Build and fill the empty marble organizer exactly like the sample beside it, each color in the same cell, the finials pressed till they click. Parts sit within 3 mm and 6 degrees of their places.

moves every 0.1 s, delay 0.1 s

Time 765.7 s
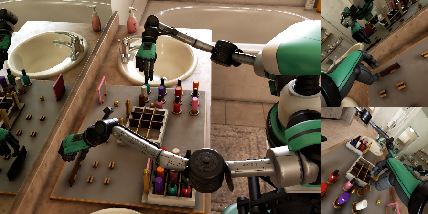C540 R487703537498596471486471405014t515532624i524561625m507562625r490540566l479539559e565690561 L423724446482598501598518488020t515471624i524436625m507436625r490460566l478461560e528682397

hold
hold
L500499500
hold
hold
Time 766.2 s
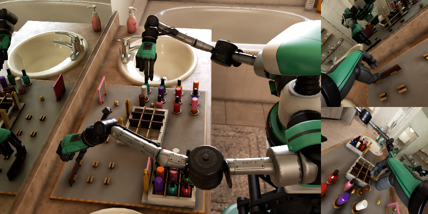C540 R487703537498596470486470405014t515532624i524561625m507562625r490540566l479539559e565690561 L421724447480598501597520488020t515471625i524436625m506436625r490460566l478461560e528682400

hold
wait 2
L501510501
L502519502501500500500t500496500i500502500m500502500
L502522501t500494500i500505500m500504500
L501517500m500504500
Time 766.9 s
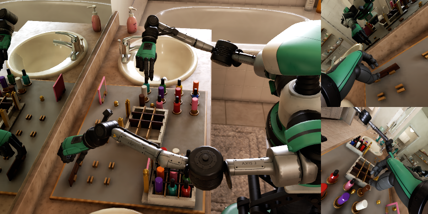C540 R487703537498595470486470405014t515532624i524561625m507562625r490540566l479539559e565690561 L422728447480598502597520488019t515470625i524436625m506436625r490460566l478461560e528684400

L501513500t500495500i500505500m500505500
L500509500t500495500i500505500m500505500
Lt500495500i500505500m500505500
Lt500495500i500505500m500505500
Lt500500499i500506500m500505500
